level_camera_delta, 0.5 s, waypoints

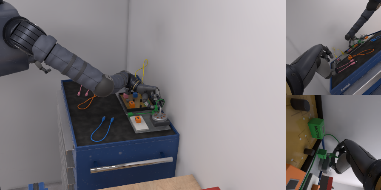R 112 782 1424, 33 52 -78, 94 -13 31, 1, tips 17 35 107, 19 57 109, 6 45 63, -10 43 56, -22 42 51. L -432 718 1680, 74 67 -3, -67 74 4, 8, tips 17 -30 106, 18 -64 108, 6 -43 74, -10 -40 66, -21 -39 60. Base. Camera 841, 3 45 89, 100 -6 0

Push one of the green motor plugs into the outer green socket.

R500507500500500500499t503523485i505478483m500500500r500500500l500500500 L500500500500500500501t500500500i500500500m500500500r500500500l500500500 B500500500
